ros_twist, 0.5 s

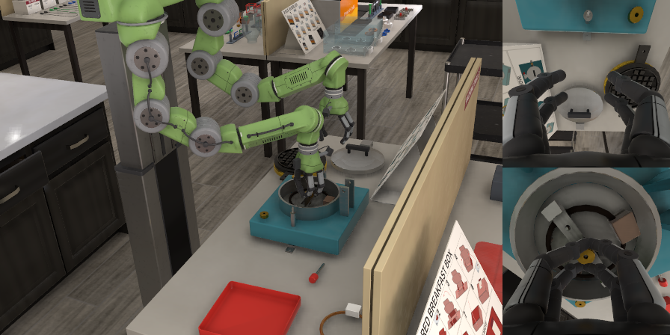R 445 38 110, 0 0 -100, 84 -54 0, 0, tips 20 -1 142, 18 7 146, -18 1 143, -18 -7 146. L 446 269 201, 0 0 -100, -100 0 0, 58, tips 18 37 147, 18 -36 146, -18 -36 146, -18 37 147. Base. Camera 1061 -1465 1092, -42 77 -48, 89 44 -7

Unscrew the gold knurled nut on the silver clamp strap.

right_twist: {linear: {x: 0.000, y: -0.002, z: 0.000}, angular: {x: 0.00, y: -0.01, z: -1.55}}
right_gripper: {position: 0.014}
right_thumb: {thumb_x: -0.001, thumb_y: -0.020, thumb_z: 0.006}
right_index: {index_x: 0.000, index_y: 0.029, index_z: 0.012}
right_middle: {middle_x: 0.000, middle_y: 0.028, middle_z: 0.011}
right_ring: {ring_x: 0.000, ring_y: -0.030, ring_z: 0.010}
left_twist: {linear: {x: 0.000, y: 0.000, z: 0.000}, angular: {x: 0.00, y: 0.00, z: 0.00}}
left_gripper: {position: 0.058}
left_thumb: {thumb_x: 0.000, thumb_y: 0.000, thumb_z: 0.000}
left_index: {index_x: 0.000, index_y: 0.000, index_z: 0.000}
left_middle: {middle_x: 0.000, middle_y: 0.000, middle_z: 0.000}
left_ring: {ring_x: 0.000, ring_y: 0.000, ring_z: 0.000}
cmd_vel: {linear: {x: 0.000, y: 0.000}, angular: {z: 0.000}}
